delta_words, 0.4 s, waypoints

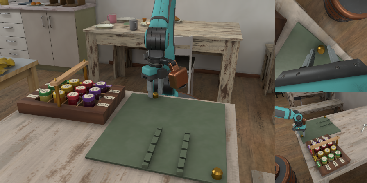R 69 439 939, -1 100 0, 78 1 62, 42. Camera 467, 0 42 91, 100 1 0

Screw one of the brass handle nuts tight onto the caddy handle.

R down 4 tipright 1 close 40
